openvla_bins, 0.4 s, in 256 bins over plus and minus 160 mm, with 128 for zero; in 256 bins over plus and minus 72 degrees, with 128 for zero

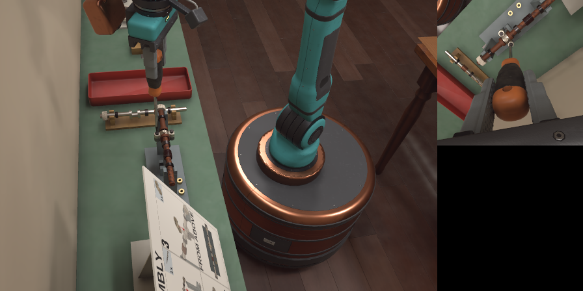R -118 -150 785, -8 65 75, -28 71 -65, 31. Camera 1684, 8 -65 -75

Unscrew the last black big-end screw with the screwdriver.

128 131 130 125 151 155 1
